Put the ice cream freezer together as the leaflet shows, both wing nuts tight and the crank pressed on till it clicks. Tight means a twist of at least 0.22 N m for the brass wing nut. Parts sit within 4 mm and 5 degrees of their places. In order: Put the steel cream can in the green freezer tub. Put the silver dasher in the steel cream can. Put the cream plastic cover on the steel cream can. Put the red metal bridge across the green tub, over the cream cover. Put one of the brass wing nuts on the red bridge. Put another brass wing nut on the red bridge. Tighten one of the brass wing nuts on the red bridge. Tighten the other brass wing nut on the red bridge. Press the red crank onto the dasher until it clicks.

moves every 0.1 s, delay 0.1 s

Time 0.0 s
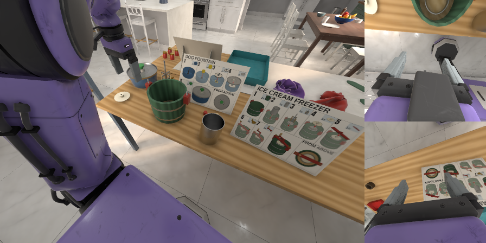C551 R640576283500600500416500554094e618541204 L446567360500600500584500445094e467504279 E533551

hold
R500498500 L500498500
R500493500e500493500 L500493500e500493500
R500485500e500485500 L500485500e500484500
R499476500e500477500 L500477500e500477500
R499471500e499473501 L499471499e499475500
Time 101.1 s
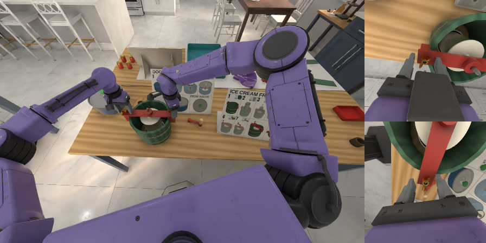C557 R485634348500600500449500586052e554540320 L422634351500600500600500504052e389571274 E484558

R500500500500429500500 L500500500500430500500
R500500500500430500500 L500500500500430500500e503487502
R500500500500430500500 L500499500501430500500
R500500500500433500500 L500499500501433500500e502487500
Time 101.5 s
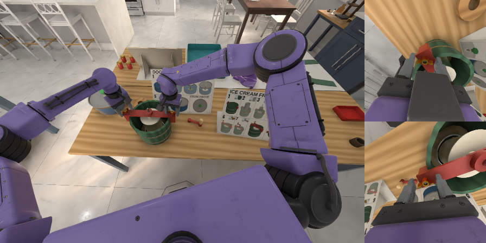C557 R485634348500600500401500514052e555542321 L422634351500600500560501580052e390567275 E484558

R500500499500449500500 L500499499500449500500
R500500500500469500460 L500500499500469500460
R500499500500486500460 L500500500500486500460
R500499500500495500460 L500500500500495500460
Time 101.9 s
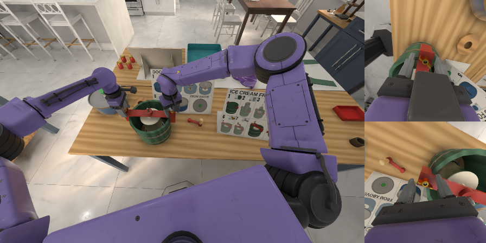C557 R485634348500600500414500448041e556543321 L422634351500600500496500600052e391562275 E484558

L500500500
hold
hold
L500500499500500500470
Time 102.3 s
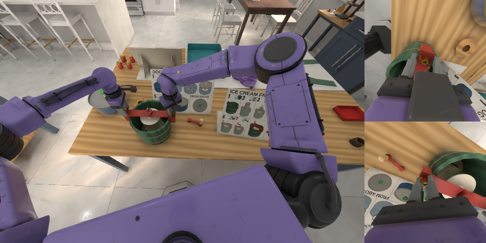C557 R485634348500600500417500445015e556543321 L422634351500600500492500600030e391562275 E484558

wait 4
R500499499
hold
hold
R500499499500525500500 L499500499500525500500e498508500
R500499499500549500500 L499500499500550500500
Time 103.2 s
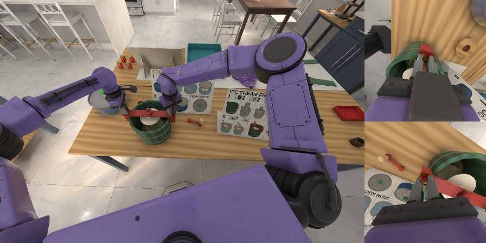C558 R485634348500600500417500445015e556543321 L422634351500600500492500600015e391562275 E484558

R500499499500567499500e496494497 L499500500500567500500e496516499
R500499499500570499500 L499500500500570500500
R500499499499571500500 L499500500500571500500e497516499
R500499499499571500500 L500500500500571500500
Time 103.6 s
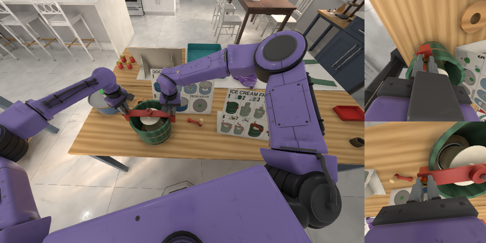C557 R485634348500600500401500512015e555542321 L422634351500600500559500581015e390567274 E484558

R501499499499571500500e495493496 L500500501500571500500e498516499
R501499498499571499500 L500500501500571500500
R501499498499571499500e495494497 L500500501500571500500e500516500
R501499498499571499500 L501500501500571500500
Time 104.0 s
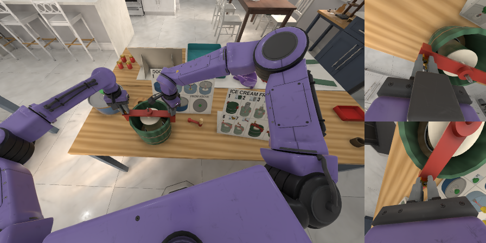C557 R485634349499600500447499585015e554540320 L422634351499600500600501505015e389571274 E484558

R501499498499571500500e494492496 L501500501500571500500e500515500
R501499498499571500500 L501500501500571499500
R501499497499571500500 L502500501500571499500e501514500
R501499497499571500500 L502500500500571499500e501513500
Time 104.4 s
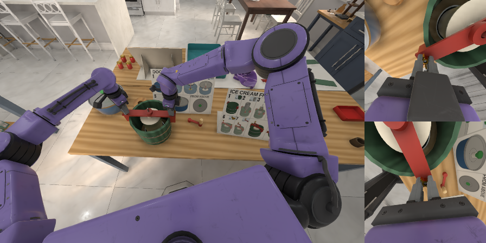C557 R485634349499600501533500595015e552538318 L421634351499600500567501426015e389576273 E484558

R501499497499571500500 L502500500500571500500e502516500
R501499497499571500500 L502500500500571500500
R501499497499571500500 L503500500499571500500e504514501
R501499497499571500500 L503500499499571500500
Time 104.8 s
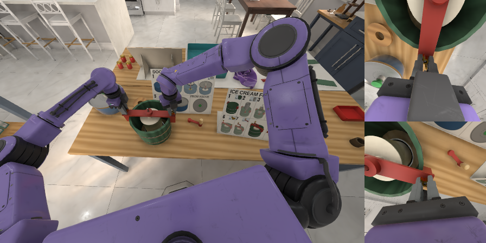C558 R485634349500600501594500534015e549535316 L421634351499600500484500401015e389581273 E484558

R500499497499571501500e489491492 L503500499499571500500e504514501
R500499497499571501500 L503500499499571499500
R500499497499571501500 L502500499499571499500e505514501
R500499497499571500500 L502500498499571499500
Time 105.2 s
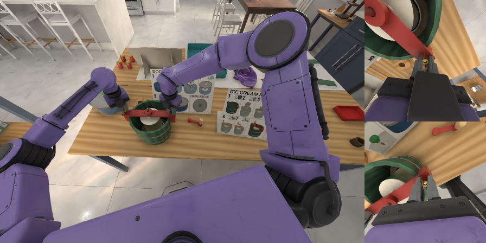C558 R485634349500600501585500448015e545532313 L421634351499600500413499450015e390585273 E484558

R500499497499571500500 L502500498499571500500e505514500
R499499497499571500500e483490488 L502500498499571500500
R499499497500571500500 L501500498499572500500
R499499497500567500500 L501500498499568500500e505510501
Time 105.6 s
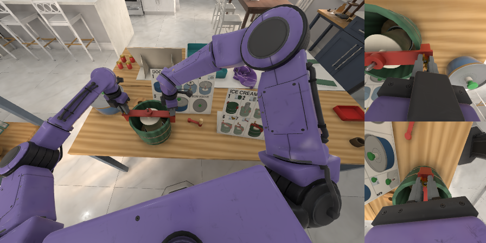C558 R485634348500600500513500401015e540528310 L421634351499600500407499536015e391590273 E484558

R499499498500551500500 L501500498499551500500
R499499498500531500537 L500500499499531500537
R499499498500514500500 L500500499499514500500
R499499498500502500500 L500500499500502500500e502503501
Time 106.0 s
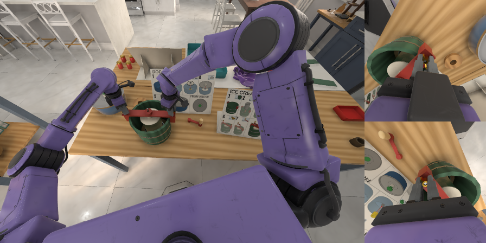C558 R485634348500600500448500415015e535526306 L421634351499600500450499587017e392593273 E484558

R499499498500477500500 L500499499500477500500
R499499498500452500500 L500499499500452500500e498495500
R499499498500434500500 L500499499500435500500
R500499500500429500500e517508512 L501500499501430500500e496490500
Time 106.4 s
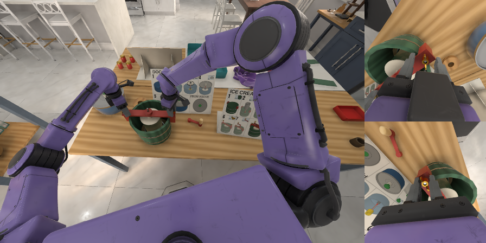C557 R485634348500600500467500406039e537527308 L421634351499600500433500574052e392592273 E484558

R501500500500429500500 L500500500501430500500
R501500501500430500500 L500500500500430500500e496489500
R500501500500430500500 L499500500500430500500
R500500500500430500500e512509508 L500499500500429500500e498490501
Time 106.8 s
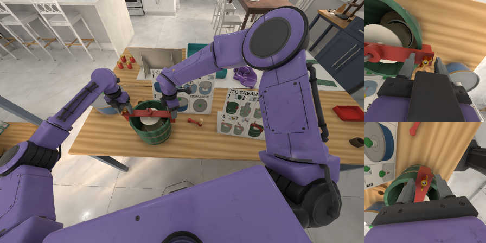C557 R485634348500600500553500415052e543530312 L422634351500600500400500495052e390588273 E484558

R500500500500430501500 L500499500500429500500
R500499500500430501500 L500500500500430500500e498490500
R500500500500430500500 L500499500500430500500
R500500500501430500500 L500500500500430500500e498489500
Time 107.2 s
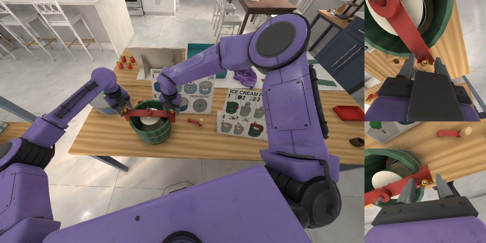C557 R485634348500600499599500488052e548534316 L422634351500600500441500419052e390583274 E484558

R500501500500430500500 L500499500500430501500
R500500500500429501500e507507504 L500500499500430501500e499490500
R500500500500429500500 L500499500500429500500
R501499500500430500500 L500500500500429500500e500490501
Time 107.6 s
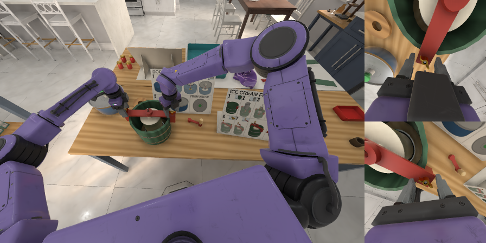C557 R485634348500600500572500570052e551537318 L422634351499600500526500403052e389579274 E484558

R500499499500430500500 L500499500501430500500
R500500499500430501500 L501500499500430500500e500488501
R500501500500430501500 L500500500500430500500
R500500500500430500500 L500500500500430500500e500489501
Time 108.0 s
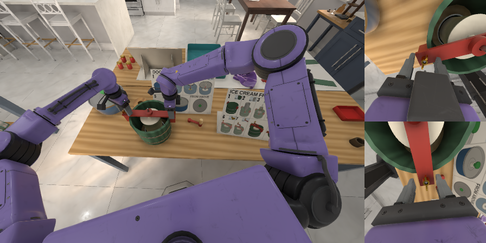C557 R485634348500600500491500600052e553539319 L422634351499600500592500460052e389575274 E484558

R500500500500429500500 L500499500501430500500
R500500500500429500500 L500500500501430500500e500489499
R500500500500430500500 L499499500500429500500
R500500499500430500500e502503500 L500500500500429500500e503488501
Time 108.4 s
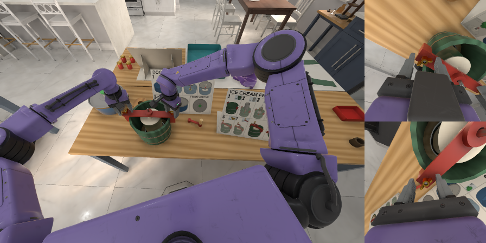C557 R485635348500600500416500555052e555542321 L422635351499600500589500546052e389570274 E484557

R500500500500430500500 L500499500500429500500
R500500500500433500500 L500500499500433500500e502488500
R500500500500449500500 L500499500500450500500
R500500500500469500460 L500500500500470500460
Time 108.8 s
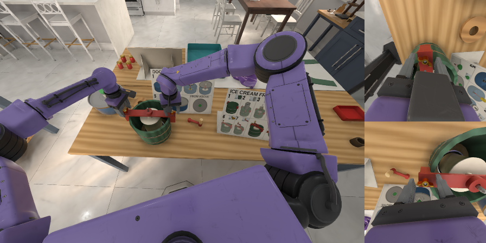C557 R485634348500600500404500471052e556543321 L422634351500600500520500598052e390564275 E484558

R500500500500486500460 L500500500501486500460
R500499500500495500465 L500500500501495500460
L499500499500499500490
L499500500500500500492
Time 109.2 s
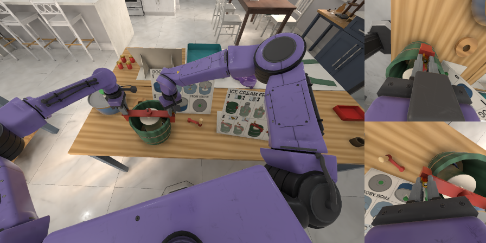C557 R485634348500600499417500445016e556543321 L421634351500600500492500600016e390563275 E484558

L499500500500500500492
L499500500500500500492
hold
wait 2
R499499500500525500500 L499500500500525500500e498507499
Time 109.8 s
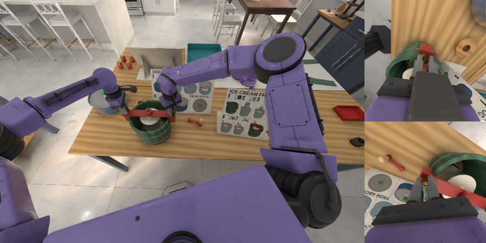C557 R485634348500600499417500445015e556543321 L422634351500600500492500600016e390563275 E484558

R499499500500549500500 L499500500500550500500
R499500500500567500500 L499500500500567500500e496517499
R499500500500569500500 L499500500500569500500
R500500500500570500500 L499500501500570500500e497517499
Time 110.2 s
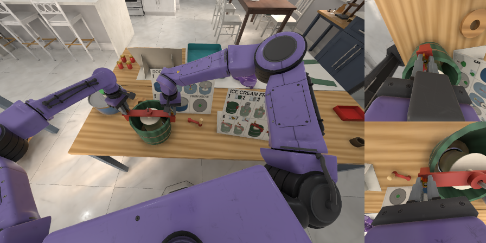C557 R485634348500600500400500501015e556543321 L422634351500600500549500587015e390566275 E484558

R501500500500570499500e495493496 L499500501500570500500
R501500500500570499500 L499500501500571500500
R502500500499570499500e497495497 L500500502500570500500e499513499
R503500500499570499500 L500500502500570500500
